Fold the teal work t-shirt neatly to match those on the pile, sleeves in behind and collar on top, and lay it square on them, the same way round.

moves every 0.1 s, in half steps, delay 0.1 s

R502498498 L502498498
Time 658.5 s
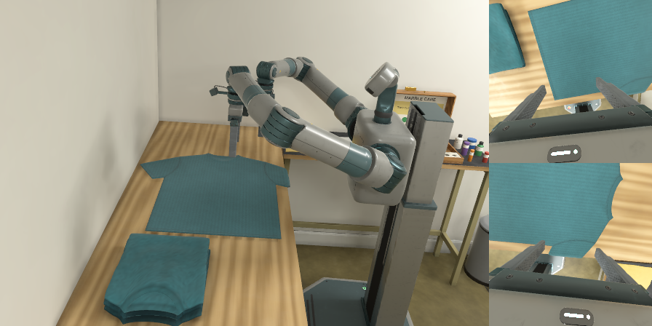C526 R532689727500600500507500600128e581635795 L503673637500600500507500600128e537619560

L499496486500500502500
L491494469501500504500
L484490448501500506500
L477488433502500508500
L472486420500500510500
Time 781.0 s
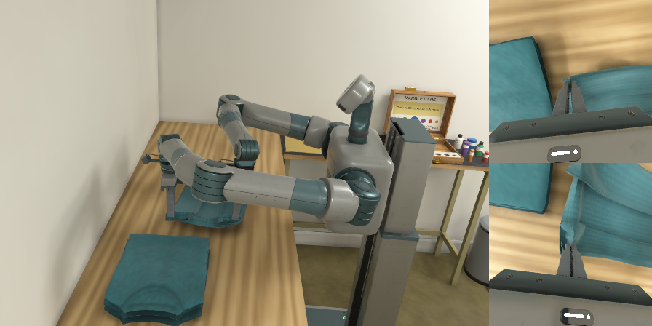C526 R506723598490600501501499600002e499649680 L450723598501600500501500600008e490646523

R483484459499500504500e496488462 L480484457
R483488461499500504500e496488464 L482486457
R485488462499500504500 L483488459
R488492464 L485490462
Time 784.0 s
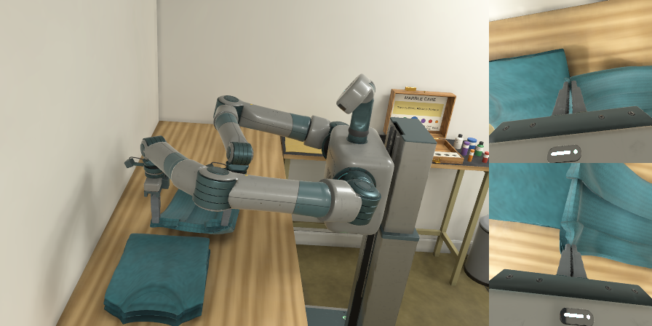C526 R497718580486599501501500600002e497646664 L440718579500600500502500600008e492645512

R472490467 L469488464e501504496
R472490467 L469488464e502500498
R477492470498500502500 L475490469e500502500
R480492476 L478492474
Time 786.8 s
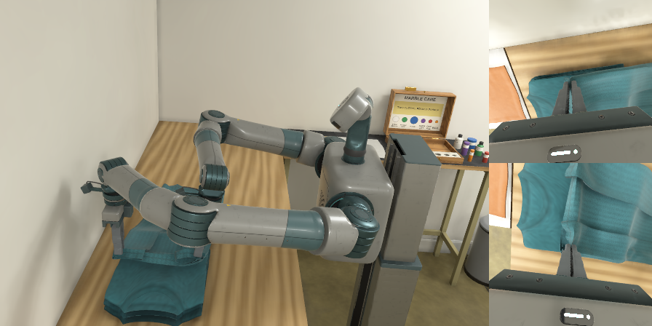C526 R480716535485599500501500600002e486645619 L421716533500600500501500600008e482644472

hold
R502500498
hold
hold
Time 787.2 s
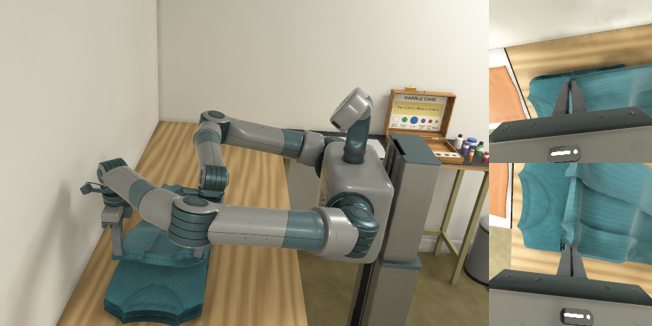C526 R479716534485599500501500600002e486645618 L421716532500600501501499600008e482645472

hold
hold
hold
hold
hold
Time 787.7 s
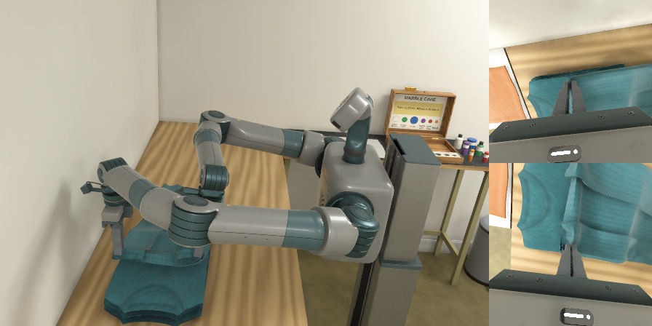C526 R479716534485599500501500600002e486645618 L421716532500600500501500600008e482645472

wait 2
R501500494 L501500496
R501500485 L501500487498498500500
R499502478 L500502480
R500504471 L498504474
R499506467500500498500 L497506470
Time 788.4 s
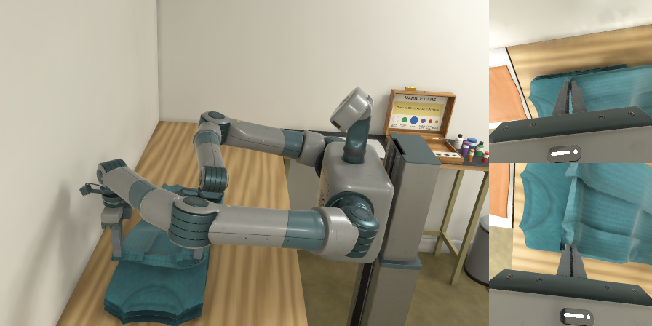C526 R479717532485599500501500600002e486646617 L421716530500600500501500600008e482645471

R498508466 L499508467
R499508461 L498508464
R499510461498500498500 L498510464
R501512459498500498500 L500512463
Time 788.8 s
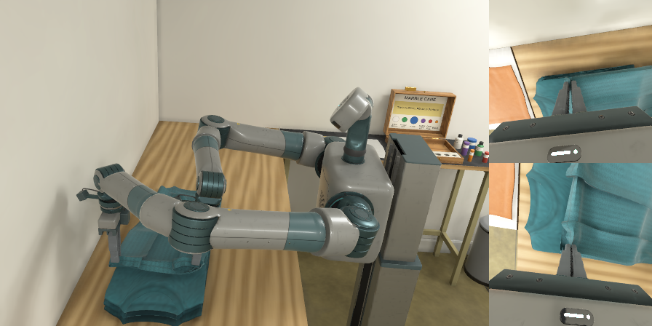C526 R479718526486599501501500600002e486647611 L420718525500600500500500600008e483646468

R501514459499500496500 L500514463
R501516461 L502516463
R503520460499500496500 L502520465
R506522464499500496500 L505522466
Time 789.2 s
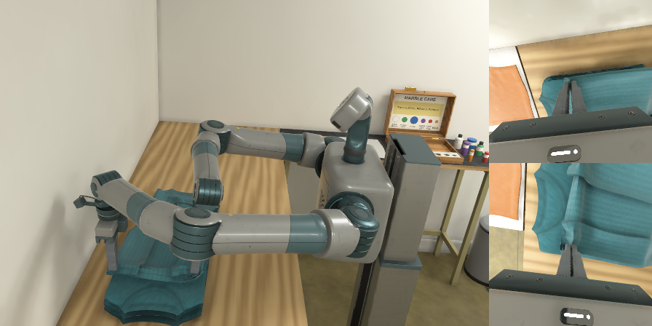C526 R478721520488599500501500600002e486649605 L420721519500600500501500600008e484647464

R507524466499500496500 L505524468
R508524470499500496500 L506524472
R508524472499500496500 L508522474
R507522476499500496500 L509522477
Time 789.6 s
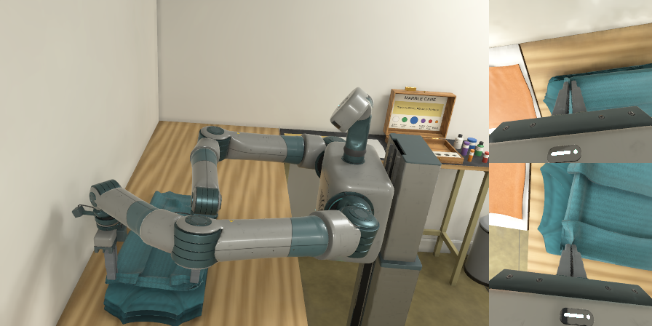C526 R479725514490600500501500600002e487652599 L420725514500600500500500600008e485650460

R507522478 L508520480
R506518482499500496500 L506518482
R507516484 L507518484
hold
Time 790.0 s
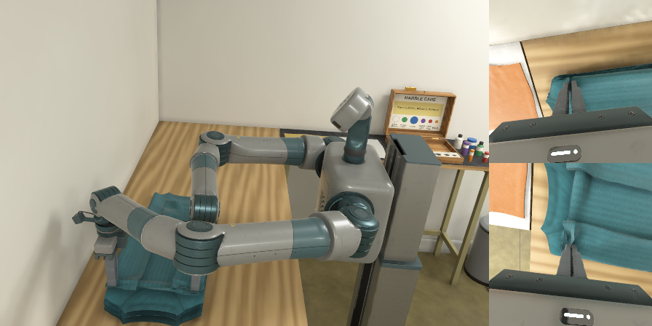C526 R480728511492600500501500600002e487655595 L421727511500600500501500600007e486651457

R505508493
hold
hold
hold
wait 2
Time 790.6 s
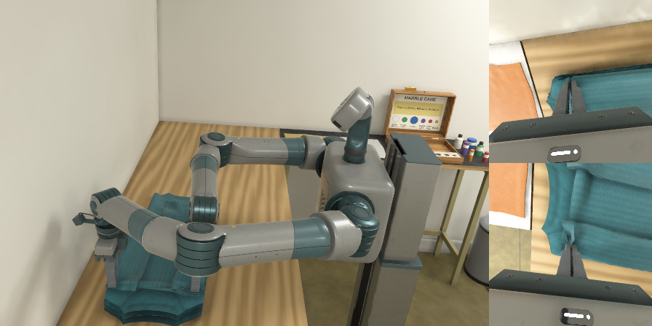C526 R480728510493600501501499600003e487656594 L421728511499600500500500600007e487652456

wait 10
R503506497 L503508495
R505496497 L505498495
R507488496 L507490494
R512486497 L511488495
R516488498 L514488499
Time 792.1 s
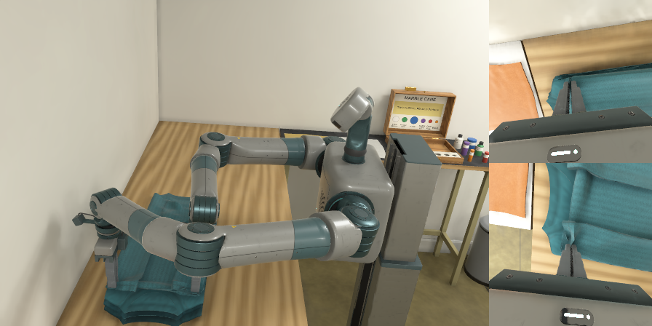C526 R480728510493600500501500600002e487655594 L422728510500600500500500600006e487652455

R515494503 L515494503498500500490
R513500503 L513500503
R509506502 L509506502500500500500
R504508501 L504508501
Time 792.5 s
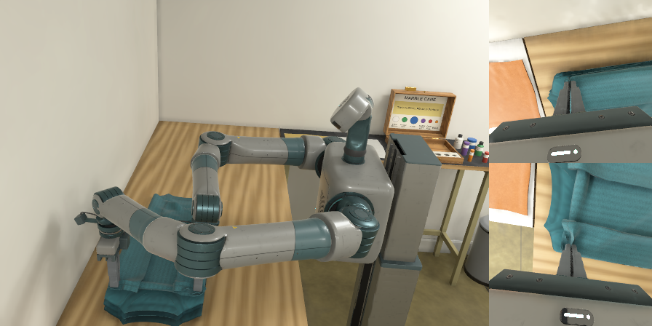C526 R482727509493600500501500600002e487654594 L423727509500600499500501600005e488651454

hold
R502502502500500500512 L502504502500500500510
R504500499 L502502500
R503500495500500500508 L503502497500500500506
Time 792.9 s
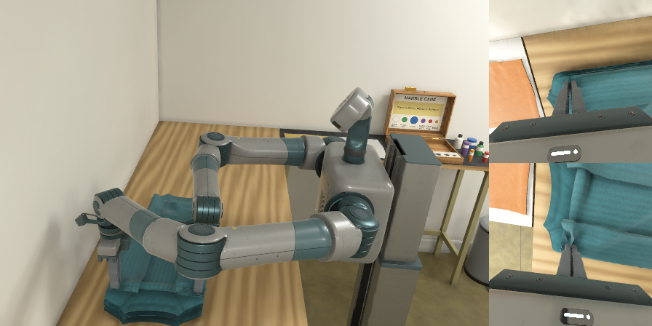C526 R482728509493600500501500600013e487655594 L424728509500600500500500600015e488651454

R503500493 L503500493
R502500489500500500507 L502500491500500500507
R502500489 L502500489
R502500489500500500508 L502500489500500500507
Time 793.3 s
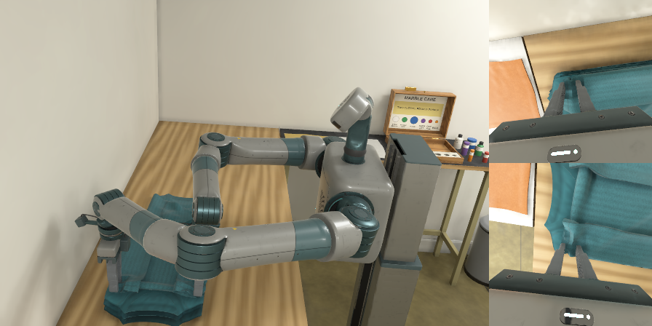C526 R482728508493600500501500600027e488655593 L424728509500600500500500600028e488651453

R502500489 L502500489
R502500489498500500505 L502500489500500500505
R502500491 L502500491
R503500493 L503498493
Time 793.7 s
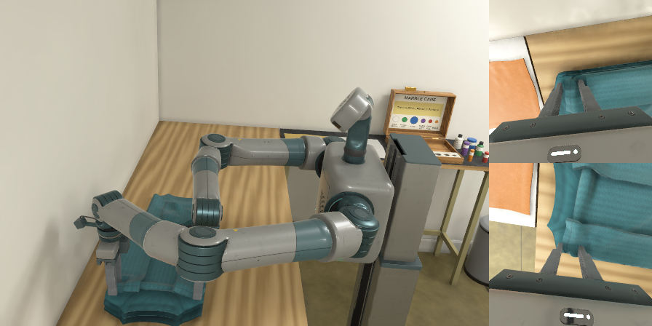C526 R482728506493600500501500600040e488655591 L424728507500600500500500600041e489652452

R502498498500500500497
hold
hold
L502500500
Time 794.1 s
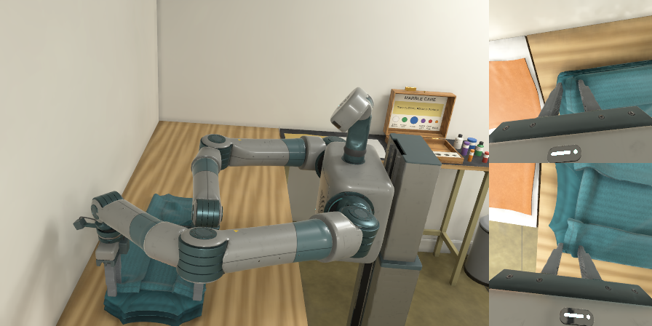C526 R482728506493600500501500600038e488655590 L424728506500600500500500600041e489652451

hold
hold
R502500500500500500503
hold
R502500502500500500497
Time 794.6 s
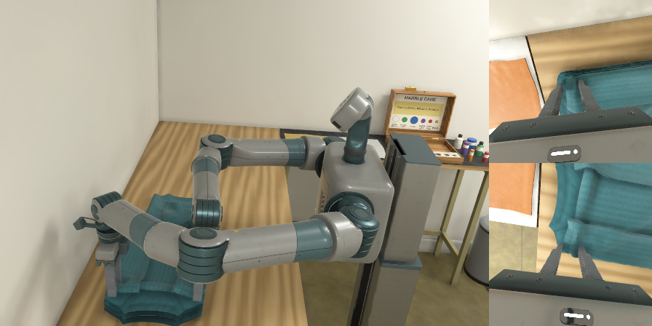C526 R482728505493600500501500600041e488655590 L424728506500600500500500600041e489652451

hold
hold
hold
R502486500 L502488500e497492507
R502474502 L502474502e499484506
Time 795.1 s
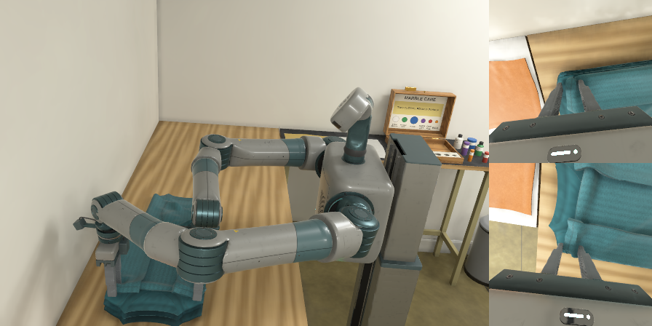C526 R482728505493600500501500600038e489655590 L424728506500600500500500600041e489652451

R501454504498500500503 L501454506
R503440512 L503438512
R500426520 L502426520
R503422530 L503420530
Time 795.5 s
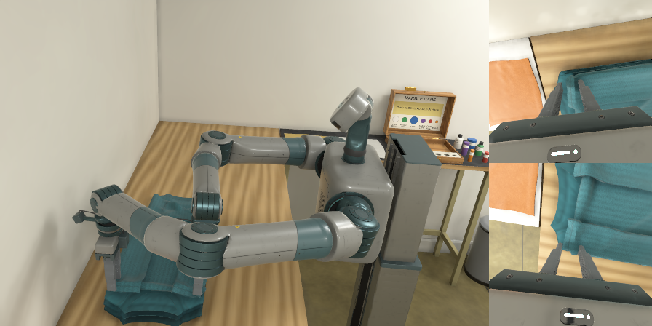C526 R482722506493600500501500600041e489652591 L424722506500600500500500600040e489648452

R503424542 L501422543
R502430555 L502428555
R503440567 L502438565
R502450571 L504450571
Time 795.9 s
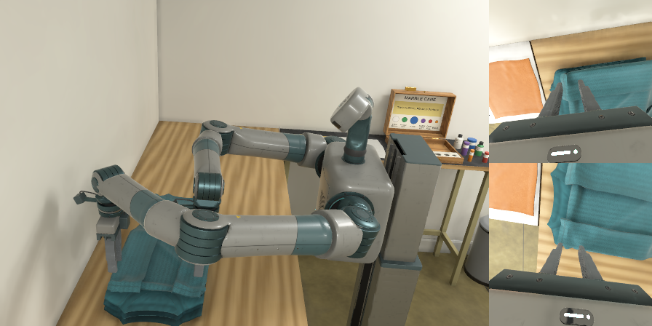C526 R482710512493600500501501600041e488646596 L424710512500600500500500600040e488643456

R502466555 L504466556
hold
R503492514
hold
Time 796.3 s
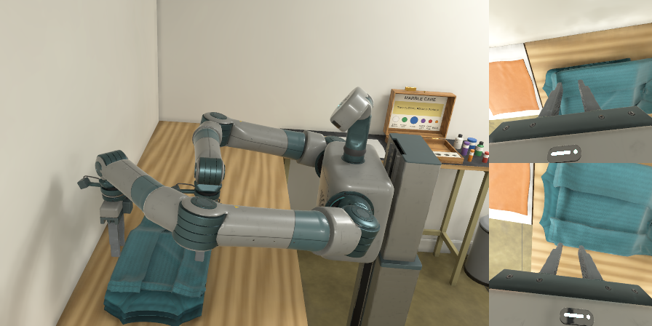C526 R482705520493600499501501600041e487642605 L424705521500600500500500600040e486640462

hold
hold
hold
hold
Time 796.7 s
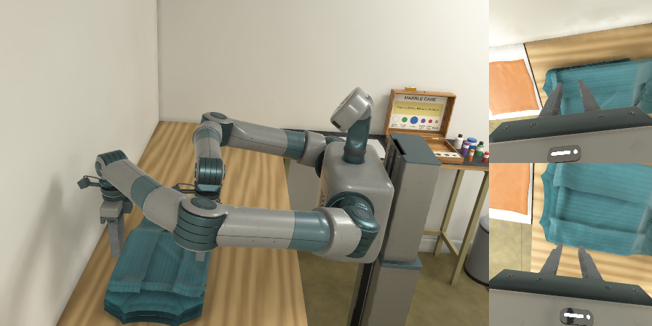C526 R482705520493600500501500600041e487642605 L424705521500600500500500600040e486640462

hold
L501498504
hold
hold
hold
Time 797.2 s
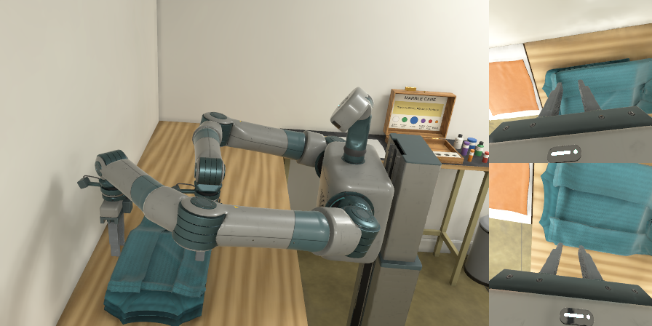C526 R482705520493600500501500600041e487642605 L424705521500600500500500600040e486640463

hold
B500499500
B501492499
B504479498
B507463496
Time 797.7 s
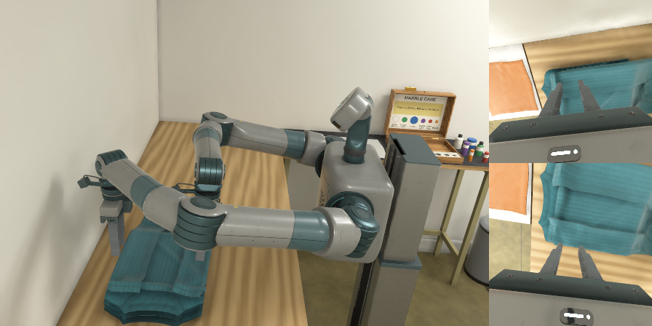C526 R482705522493600500501500600041e487642606 L424705522500600500501500600040e486640464

B509450494
B510442493
B510440493
B510442494
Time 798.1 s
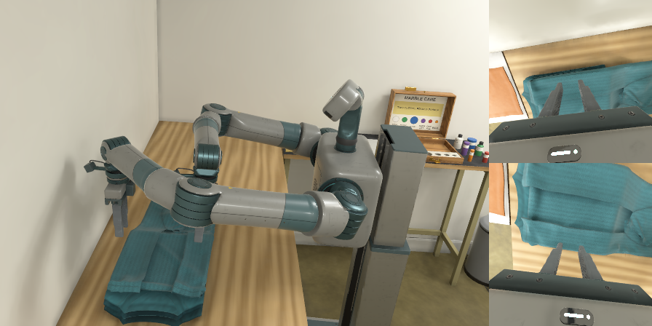C526 R479705546493600500503501600041e486642627 L421705548500600500502500600040e482640485

B508449494
B507461495
B504476497
L503498495
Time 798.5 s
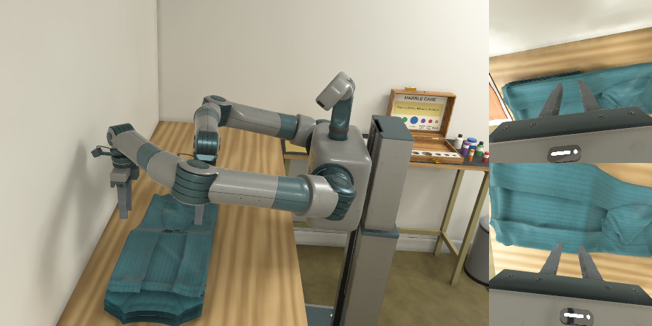C526 R477705567493600499504501600041e485642649 L419705570500600499504501600040e479640507

hold
hold
hold
hold
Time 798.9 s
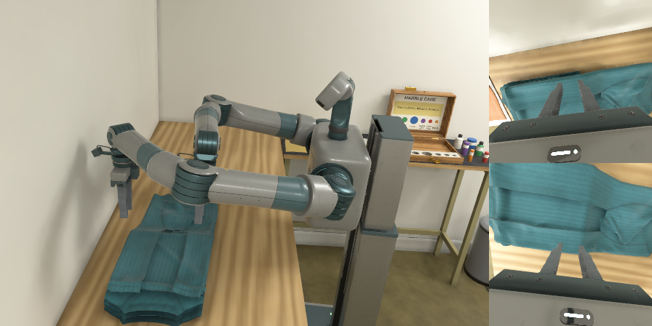C526 R477705567493600500504500600041e485642652 L419705569500600500504500600040e479640510

hold
hold
hold
R505498523500500500491 L505498521500500500492
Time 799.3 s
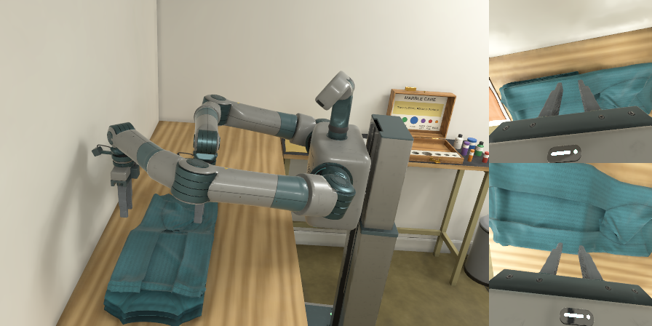C526 R477705568493600500504500600041e485642652 L419705570500600500504500600040e479640510

R507498548 L508498545
R509500576 L510500574
R508500592 L514500589498500502500
R511502602500498500500 L514502599
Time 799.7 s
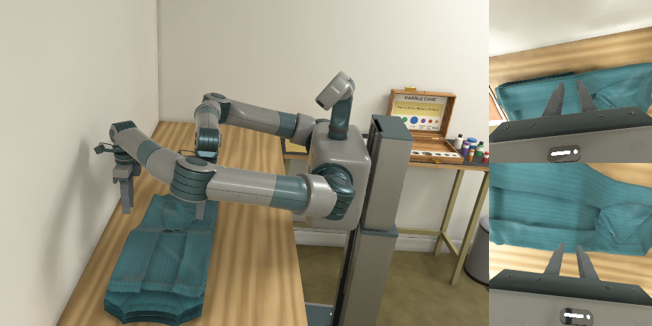C526 R478705574493600500504501600032e484642658 L419705577500600500504500600032e478640513

R512504608 L515504603501498504500
R513508614 L516508609
R513512620502498498500 L518510615
R513516624 L516514619500498502500e485506598
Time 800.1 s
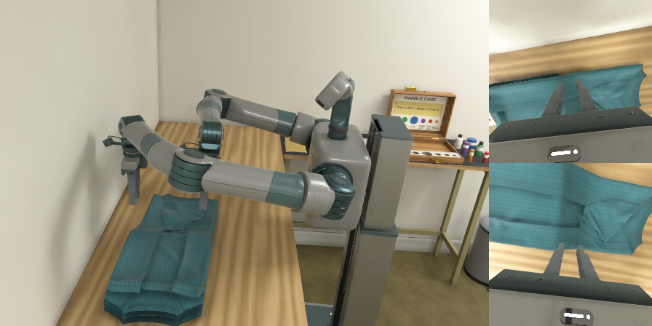C526 R479706591493600499503501600032e485643674 L421706592499600500503500600032e475640524

R512518626 L517518621
R513522624 L516522619501498504500
R513526620 L516526617
R514530616502498498500 L515528613
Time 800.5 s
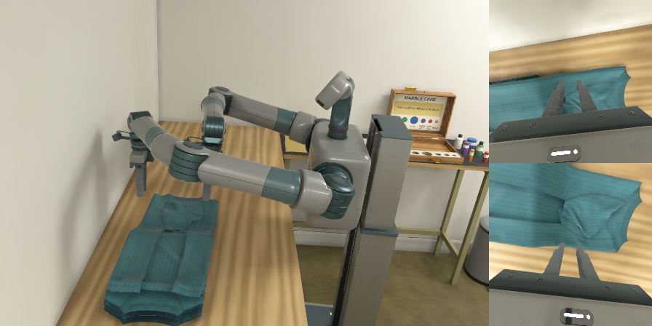C526 R481709610493600499503501600032e488646692 L423709611498600500502500600032e473640539

R512532610e541526608 L516532607501498504500
R511534604 L515534601
R509536596 L515536593
R509536588502498500500 L513536585
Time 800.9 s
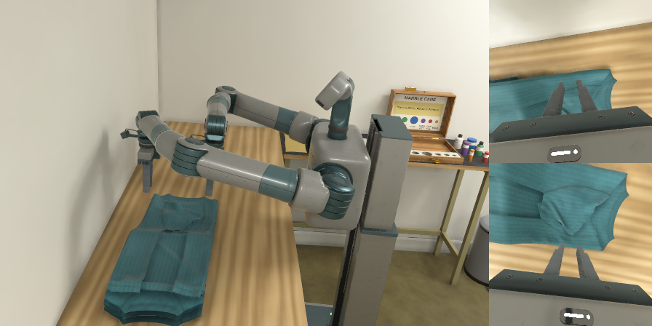C526 R482715627494600499502501600032e494650710 L425715628497600500501500600032e473644554

R507538578 L511538577500500502500
R508536570 L509538570501498504500
R505536560 L510536561
R506532552 L507530552
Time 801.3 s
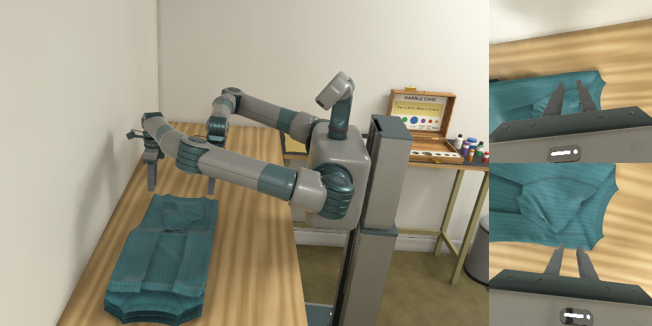C526 R483721640494600500501500600032e500655722 L427721640496600500501501600032e474648566

R505528542500498500500 L507528541
R504518528 L506518525
hold
R503502503
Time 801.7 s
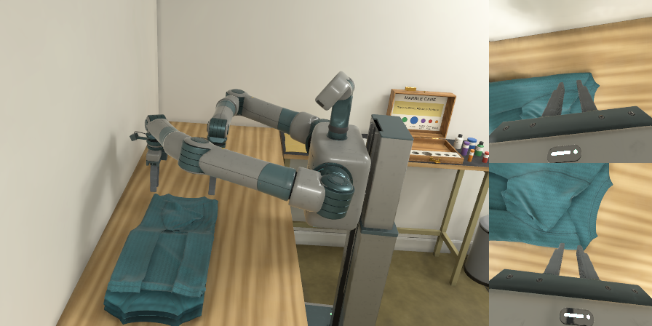C526 R484725647494600499500501600032e505659729 L428725647495600500500500600032e475652574

hold
L502498498
hold
hold
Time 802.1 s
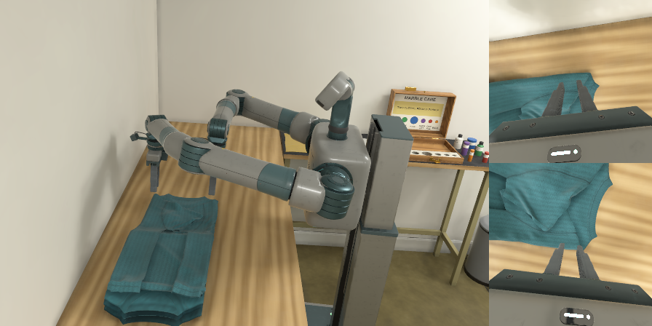C526 R484725647494600500500500600032e505659730 L428725647495600500500500600032e475652574

hold
R501498496 L503498495
hold
hold
hold
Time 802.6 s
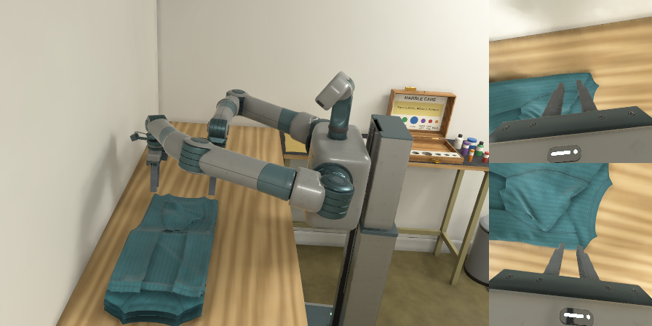C526 R484725647494600500500500600032e505659730 L428725647495600500500500600032e475652574

R502498498
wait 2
R502506500502500498506 L502506500500500500506
R502516500 L503516503
R502528502 L504528509500500498500
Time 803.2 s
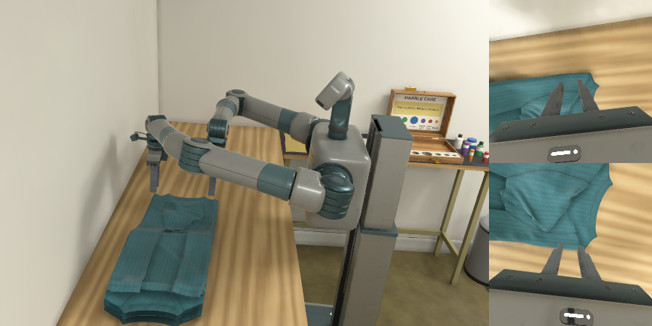C526 R484726647495600500500500600038e505659729 L428726647495600500500500600038e475652574

R503536503499500496500 L503536514501500496500
R503540505499502496500 L504540516
R506544507501502496500e501526504 L504544518501500496500
R505544505501500496500e500522502 L504544516
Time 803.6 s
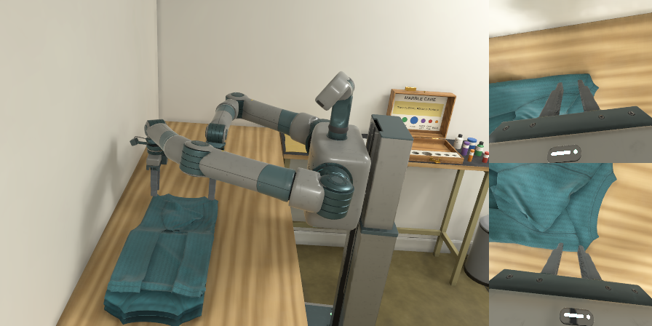C526 R484731648497600500500500600038e505663730 L428731649497600500500500600038e476656577

R503542503501500496500 L504542516501500496500
R503538503 L503536514
R503532503501500496500 L503530512
R503520503 L504520507
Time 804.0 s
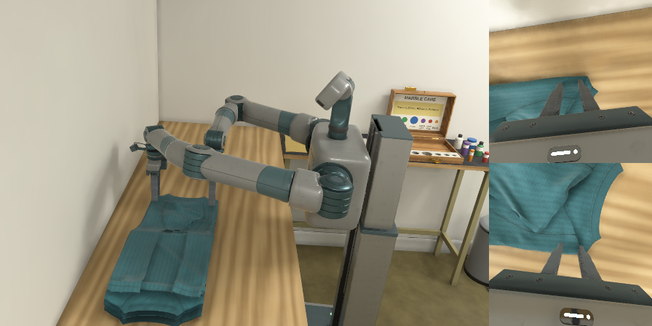C526 R484738649500600500501500600038e505666730 L428738652499600500500500600038e477661581

hold
R502502498500500500500 L503502497500500500500
hold
L502498498
hold
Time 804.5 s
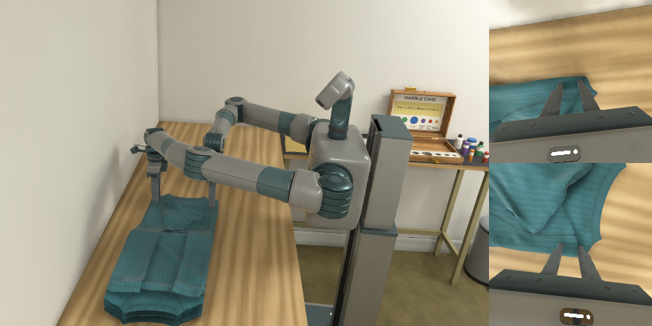C526 R484740649501600500500500600038e505668730 L428740653499600500500500600038e477663583

hold
hold
L503498497
R504504499 L503504497
R504512499 L503508497
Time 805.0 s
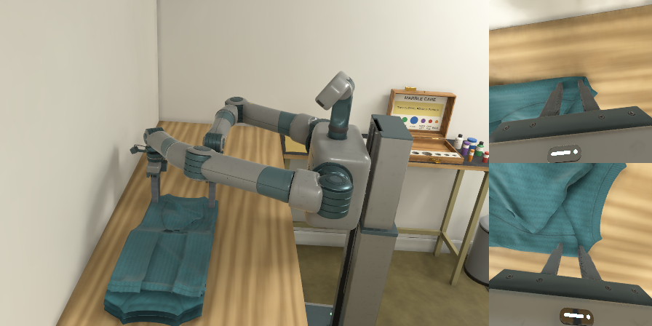C526 R484740649501600500501500600038e505668730 L428740653500600500500500600038e478663583

R504518499 L502510498
R502520498 L502508498
R502516498 L502506498
R502514498
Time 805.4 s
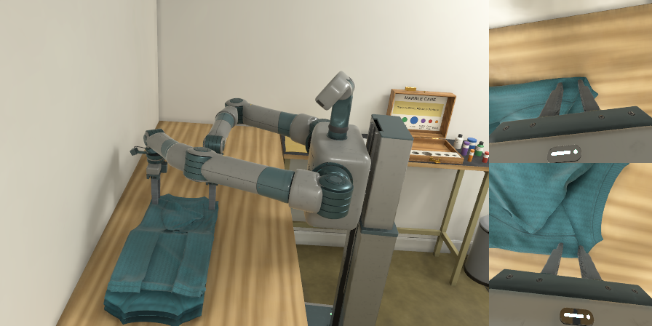C526 R484743649501600500501500600038e505669730 L428742653500600500500500600038e478664583

L503502497
R502508498 L502504498
R502506498
L502504498
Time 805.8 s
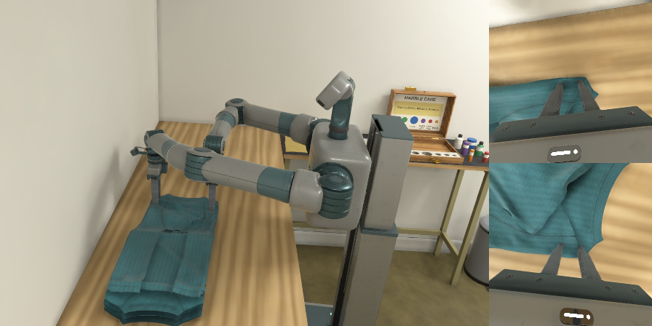C526 R484743649500600500501500600037e505670730 L428743653499600500500500600038e478665584

hold
R502504500 L502504498
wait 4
R502506498
L503504497
hold
R502504498500500500496 L503506495500500500495
R501504496
R501506494500500500494 L503504493500500500495
